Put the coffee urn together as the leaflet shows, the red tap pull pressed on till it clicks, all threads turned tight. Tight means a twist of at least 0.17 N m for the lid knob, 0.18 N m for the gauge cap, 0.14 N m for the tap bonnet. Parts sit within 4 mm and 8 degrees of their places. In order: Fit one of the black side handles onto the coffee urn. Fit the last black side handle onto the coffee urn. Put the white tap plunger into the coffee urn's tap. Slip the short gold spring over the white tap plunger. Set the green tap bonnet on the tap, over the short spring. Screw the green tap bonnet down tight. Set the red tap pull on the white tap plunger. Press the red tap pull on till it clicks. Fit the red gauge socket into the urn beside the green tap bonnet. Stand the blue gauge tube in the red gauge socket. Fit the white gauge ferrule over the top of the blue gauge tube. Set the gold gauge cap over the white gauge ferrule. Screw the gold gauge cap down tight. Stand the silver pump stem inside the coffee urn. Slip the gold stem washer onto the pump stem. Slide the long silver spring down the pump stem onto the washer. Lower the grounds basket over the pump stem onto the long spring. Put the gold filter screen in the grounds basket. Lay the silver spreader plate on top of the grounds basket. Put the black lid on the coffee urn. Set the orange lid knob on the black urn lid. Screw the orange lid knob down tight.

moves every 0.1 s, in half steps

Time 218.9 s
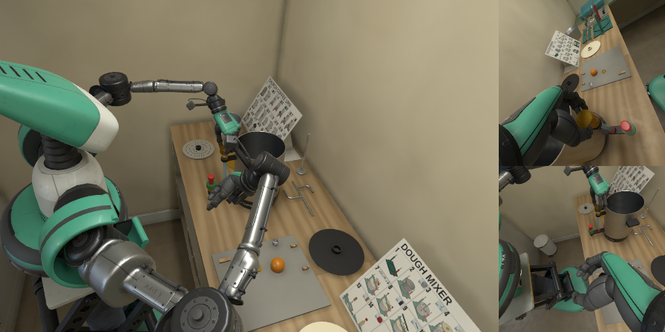C540 R481656400433571479511537592029t515525624i524569625m506569625r490540566l479539560e487632309 L486689501501600499435502576030t516478624i525433626m506433625r490457556l478459551e388642516

Le502462498
hold
hold
hold
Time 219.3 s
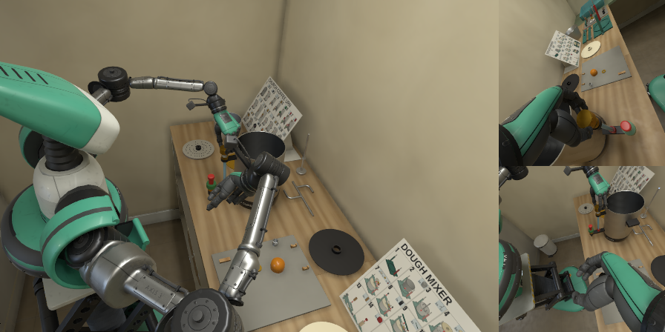C540 R481656400433571479511537592029t515525624i524569625m506569625r490540566l479539560e487633309 L486689501501600499435502576030t516478624i525433626m506433625r490457556l478459551e388637516

hold
hold
L500500498502500500500
L502504498
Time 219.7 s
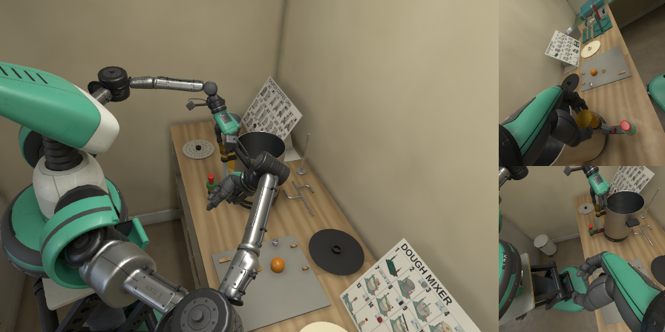C540 R481656400433571479511537592029t515525624i524569625m506569625r490540566l479539560e487633309 L486689500501600500435501576030t516478624i525433626m506433625r490457556l478459551e389637516

L502506498502500500500
L500508500
L498510500
L498512500e500500500
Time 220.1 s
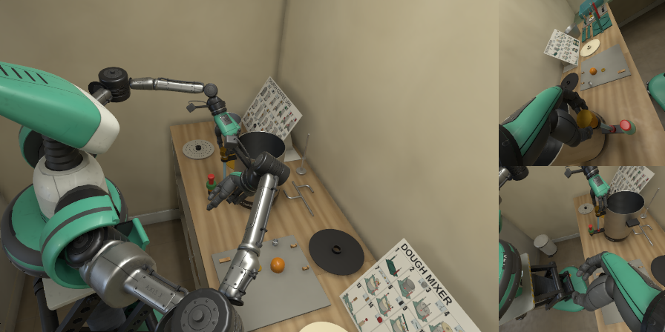C540 R481656400433571479511537592029t515525624i524569625m506569625r490540566l479539560e487633309 L486691500501600500435501576030t516478624i525433626m506433625r490457556l478459551e389637516

L500516500e500496498
Re498498498 L500518500e500500498
L500516500
hold
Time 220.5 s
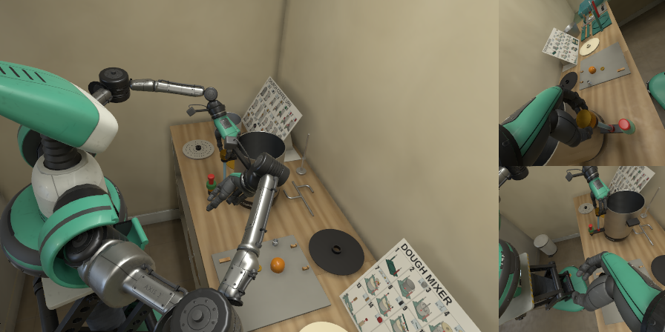C540 R481657400433571479511537592029t515525624i524569625m506569625r490540566l479539560e487632309 L486695500501600500435501576030t516478624i525433625m506433625r490457556l478459551e389638515

hold
hold
hold
L498498500500524500500
L498498500500550500500
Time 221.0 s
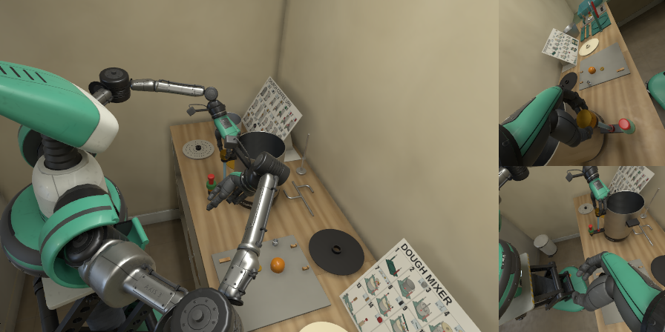C540 R481656400433571479511537592029t515525624i524569625m506569625r490540566l479539560e487632309 L486695500501600500435501576030t516477624i525432625m506433625r490457556l478459551e390638515

L498500500500576500500
L498498498500592500500t501482496m500507498e590514465
L498498498500600500500
L498498500500598500500e604506441
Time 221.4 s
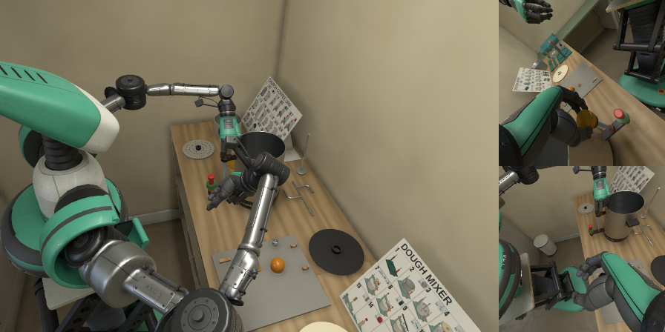C540 R481657400433571479511537592029t515525624i524569625m506569625r490540566l479539560e487633309 L486695500502600500484501599030t516477624i525432626m506433625r490457556l478459551e406641509

L498498500500586500500
L498498498500570500500
L498498498500542500500
hold
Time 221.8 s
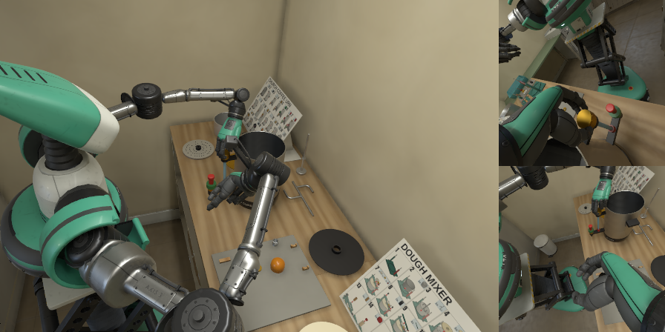C540 R481656400433571479511537592029t515525624i524569625m506569625r490540566l479539560e487632309 L486695500502600498540501592030t516478624i525432625m507433626r490457556l478459551e420642498

hold
hold
hold
L498498500502496500500t500491498i499505499m500504499
L498498500500488502500t500499500i500500501m500501500
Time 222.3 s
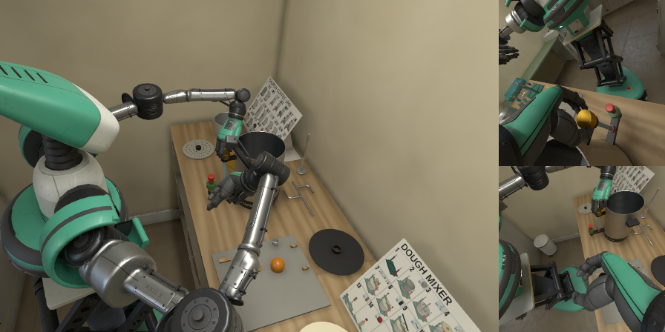C540 R481656400433571479511537592029t515525624i524569625m506569625r490540566l479539560e487632309 L486695500501600499540501591030t516478624i525432626m507433626r490457556l478459551e420642498

L498498502494464502500t500501500i500499500m500499500
L500500504488436504500t501501500i500498500m500498500e450504540
L498500506480406502500t501501500i500497500m500497500
L496500506476384500500t501502500i500497500m500497500e367506577
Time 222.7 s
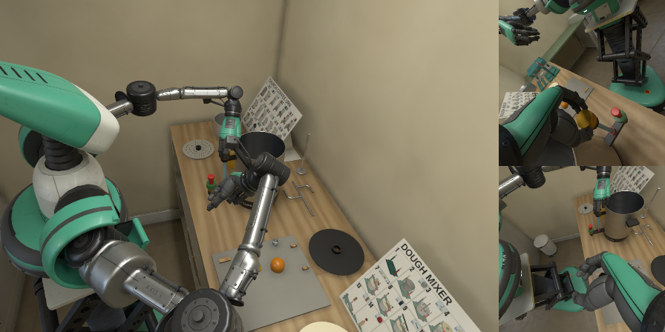C540 R481656400433571480511537592029t515525624i524569625m506569625r490540566l479539560e487632309 L486695500501600492502508600035t516480624i525430626m507431626r490457556l478459551e411643506

L492498506480374496500t500504500i500495500m500494500r500502504l500501502
L492498502490374496500t499502500i499496499m500495499l501502505e340484553
L494498496496386496500t499500500r500502507l500501504
L498498494498400498500
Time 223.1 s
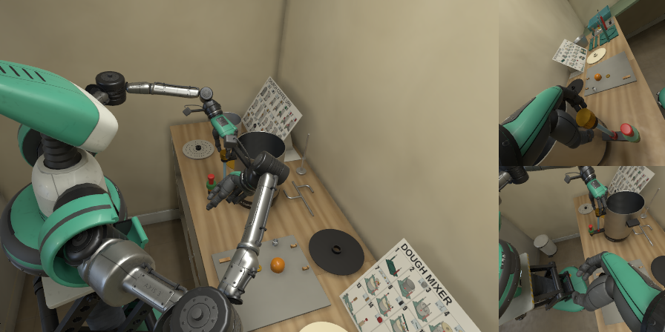C540 R481656400433571479511537592029t515525624i524569625m506569625r490540566l479539560e487632309 L485695501511599489428516568043t515483624i524425625m507425625r490459560l478460555e382641517

L500498494498414498500t500499500r500500504l500500502e434458506
L500498496500428498500t500499500r500500502
L500498498500438498500r500500502l500500502
L500500496500442498500l500500502e488470496
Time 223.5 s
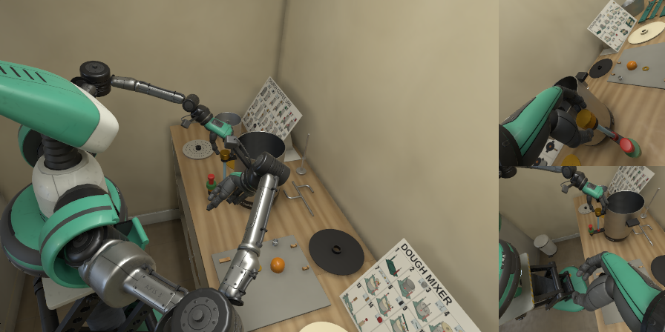C540 R481656400433571479511537592029t515525624i524569625m506569625r490540566l479539560e487632309 L485695501516599496404517523042t515482624i524425625m507425625r490459565l478460557e372633517

L498500496500442500500r500500501e492496500
L500500498500442500500
L502500502500434500500l501501501
L502500500502420498500
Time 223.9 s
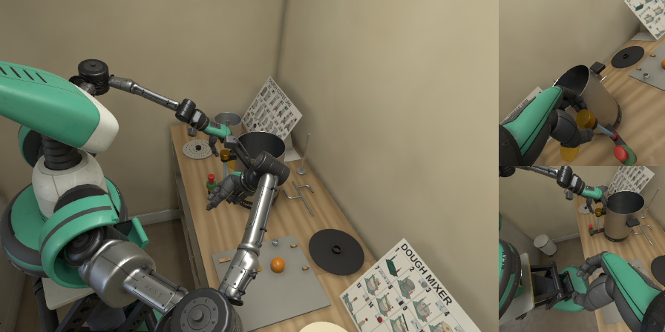C540 R481656400433571479511537592029t515525624i524569625m506569625r490540566l479539560e487632309 L485695500517599501402517490041t515482624i524425625m507426625r490459566l478460559e373633517

L504500500502406498500m499499501
L506498498502392498500e598490485
L506500498502382500500
L504500496502388500500e628492461
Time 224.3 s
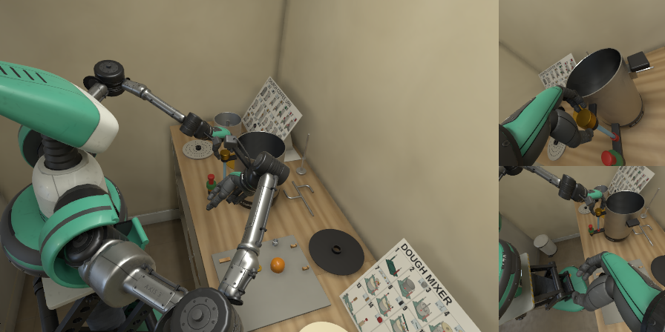C540 R481656400433571479511537592029t515525624i524569625m506569625r490540566l479539560e487632309 L485695500512598513437517424042t515482624i524425625m506425626r490459566l479461560e389632515

L502502496502406502500
L500500498502440502500
hold
hold
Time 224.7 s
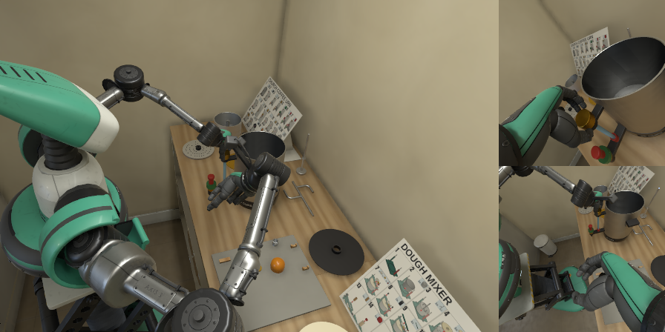C540 R481657400433571479511537592029t515525624i524569625m506569625r490540566l479539560e487632309 L486695500505598517476518405042t515482624i524425625m506425626r490459566l479461560e404632509

hold
hold
L500502500500504500500t500495500i500504500m500505499
L498504500500506500500m500506499
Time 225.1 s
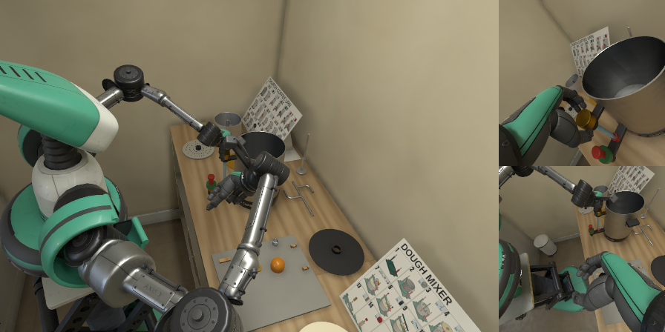C540 R481656400433571479511537592029t515525624i524569625m506569625r490540566l479539560e487632309 L485695500505598517475518405039t515480624i524426625m506426626r490459566l479461560e404632509

L498504500500506500500t500495500i500504500m500505500
L498502502500504500500t500501500i500504500m500504500
L498500502498504500500i500504500m500499500
L498500502498510500500t500496499i499500500m500501499
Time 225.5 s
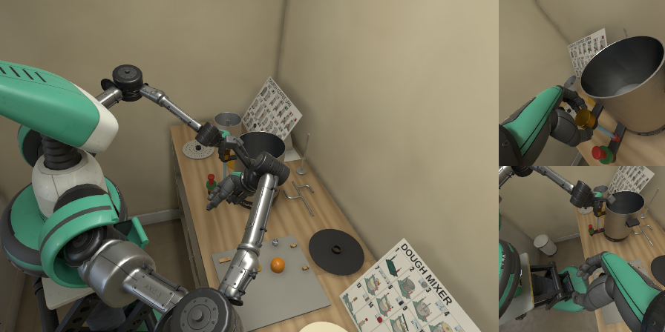C540 R481656400433571479511537592029t515525624i524569625m506569625r490540566l479539560e487632309 L485696500505598517472518406034t515480625i524430625m506430625r490459566l479461560e403632509

L500500500500530500500t501487498i499502500m500504499r500500498l500499498e468494516
L498500500500556500500t501485497i499503499m500506498r500500497l501500497
L498500502500584500500i500505499l501500497e404496533
L498500504500602500500t500486497i500506498m500506498r500500497l501500497
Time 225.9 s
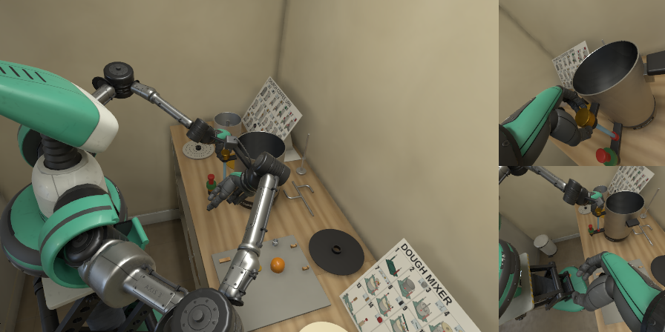C540 R481656400433571480511537592029t515525624i524569625m506569625r490540566l479539560e487632309 L485696500509599515448517416031t516477624i523430625m506431625r490460563l479461557e392632514

L498500504498610500500t500484496i500507498m500507498r500500497
L498500504498608500500l500500498e404508513
L498500502498594500500r499500497l500500498
L500500500498576498500l500500498
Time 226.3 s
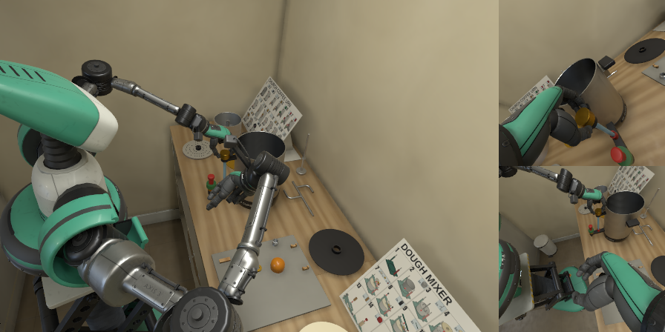C540 R481656400433571479511537592029t515525624i524569625m506569625r490540566l479539560e487632309 L485696500515599505405516472030t516476624i524430625m506431625r491460560l479461554e374633517

L500500500498566498500
L500498500498562498500i499508499m500508498r500499498l500499498
L500498502500560498500t501491498i499505499m500506498e502528504
L502498500500564500500t501489498i499506499m500507498e512556504
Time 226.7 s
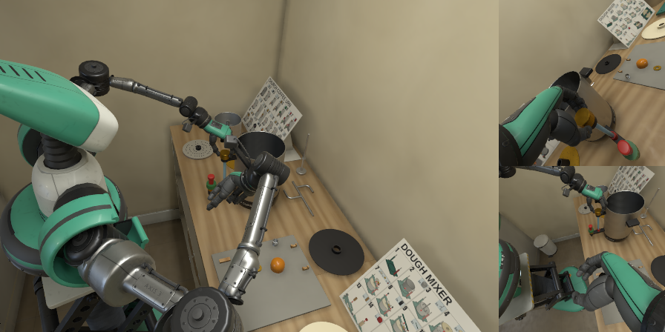C540 R481656400433571479511537592029t515525624i524569625m506569625r490540566l479539560e487632309 L485696501517599497403517516030t515476624i524430625m506431625r490459558l479460552e372635518

L500498500500572500500t501490498i499505499m500506498r500499499l500499499e526570504
L500498502498584500500t500489498
L500498500498598498500t501487497i499506499m500506498r500499499
L502496500498610498500t500489498r500498499l500499500
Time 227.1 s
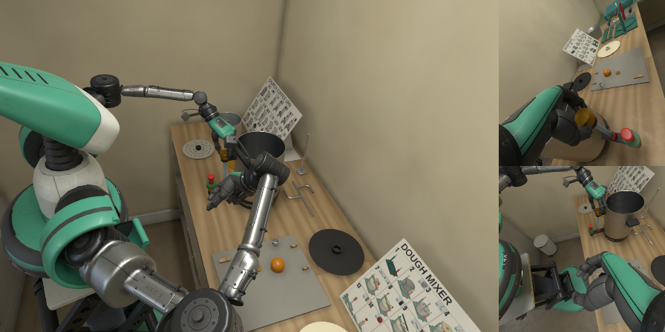C540 R481657400433571479511537592029t515525624i524569625m506569625r490540566l479539560e487633309 L485696501513599489423517561031t515476624i524429625m506431625r490458556l478459551e381646517

L504496500500616498500t501488497e640514457
L502496498500608500500t501486496i499508498m500508497
L502496498500592500500t501484496
L500496498500566502500t500483496i499509498m500509497
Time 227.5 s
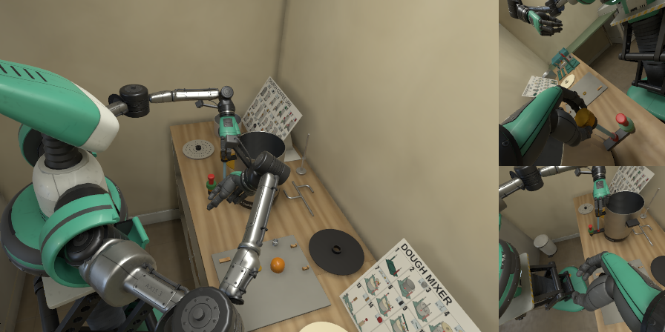C540 R481656400433571479511537592029t515525624i524569625m506569625r490540566l479539560e487632309 L486696501502598482492518598030t516476624i523430625m506431625r490457556l478458551e409649507

L500494498502534500500
L498494498502512500500
hold
hold
